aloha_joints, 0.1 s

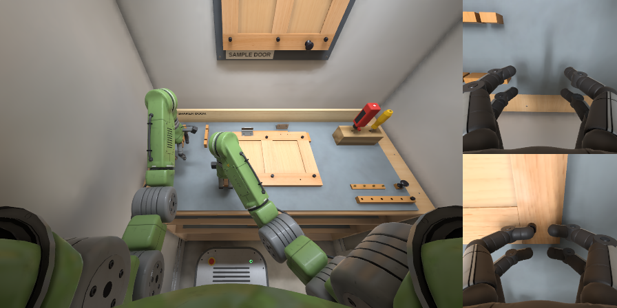R joints -33 -9 50 73 118 149 -29, 428 21 32, 3 0 -100, -100 0 -3, 17, tips 18 -14 125, 18 18 131, -18 18 130, -18 -18 130. L joints 2 1 60 57 105 165 102, 534 216 102, 0 0 -100, -100 0 0, 69, tips 19 42 147, 18 -43 146, -18 -43 147, -18 42 146. Torso joints 722. Base. Head 0 56. Camera 102 0 707, 56 0 -83, 0 -100 0
[0.040, 0.022, 1.050, 0.993, 1.832, 2.876, 1.788, 0.55, 0.019, 0.042, 0.147, 0.018, -0.043, 0.146, -0.018, -0.043, 0.147, -0.018, 0.042, 0.146, -0.572, -0.154, 0.880, 1.272, 2.052, 2.608, -0.503, 0.13, 0.018, -0.014, 0.125, 0.018, 0.018, 0.131, -0.018, 0.018, 0.130, -0.018, -0.018, 0.130, 0.722, 0.000, 0.000, 0.000, -0.002, 0.978]

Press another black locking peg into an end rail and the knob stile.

[0.040, 0.025, 1.051, 0.987, 1.831, 2.877, 1.786, 0.55, 0.019, 0.042, 0.146, 0.018, -0.042, 0.146, -0.018, -0.043, 0.146, -0.018, 0.042, 0.146, -0.562, -0.163, 0.902, 1.253, 2.047, 2.637, -0.530, 0.21, 0.018, -0.024, 0.137, 0.018, 0.018, 0.131, -0.018, 0.017, 0.130, -0.018, -0.018, 0.130, 0.721, 0.000, 0.000, 0.000, -0.002, 0.977]
